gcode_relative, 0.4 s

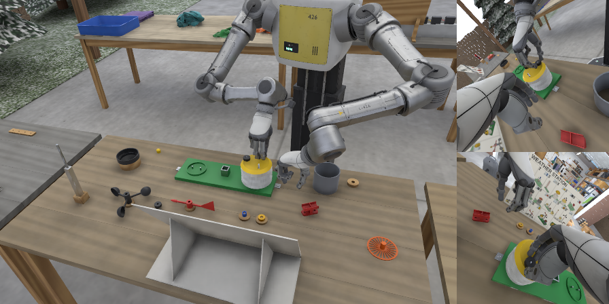R 533 53 123, 0 0 -100, 99 14 0, 23, tips 15 30 134, 25 70 135, 7 68 134, -11 46 61. L 627 217 131, -1 0 -100, 12 99 -1, 33, tips 15 -26 134, 26 -75 135, 7 -75 136, -11 -44 71. Base. Camera 1369 546 847, -64 -50 -59, -57 82 -7

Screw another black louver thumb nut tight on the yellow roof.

T1 G91 G1 X0.5 Y0.1 Z-0.6 A-0.2 B-0.1 C21.5 S24.3
T1 M100 (thumb) -0.1 -1.5 -0.8
T1 M100 (index) 0.0 0.9 0.0
T1 M100 (middle) 0.0 1.1 0.0
T2 G91 G1 X0.0 Y-0.2 Z0.1 A0.0 B0.0 C0.0 S32.8
